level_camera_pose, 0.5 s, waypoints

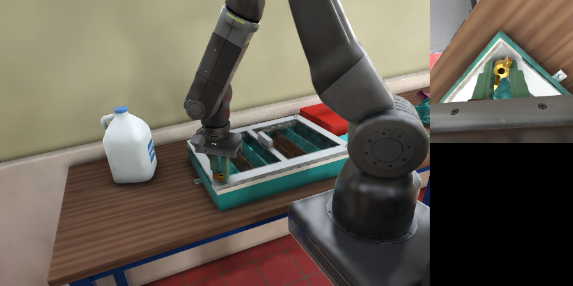R -24 435 670, 0 100 0, -91 0 41, 18. Base. Camera 533, -4 45 89, 100 9 0
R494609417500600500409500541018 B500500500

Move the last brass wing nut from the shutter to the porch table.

R489604414500600500419500558000
